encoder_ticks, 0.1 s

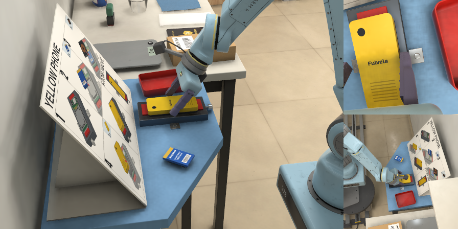R joints 52 14 13 129 61 24 73, 446 -233 45, 59 0 -81, 0 -100 0, 72. Torso joints 341. Camera 549 644 633, -9 -80 -60, -99 13 -2
2642,2211,2201,3519,2746,2319,2876,72,341

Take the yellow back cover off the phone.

2643,2213,2205,3521,2757,2314,2867,72,341
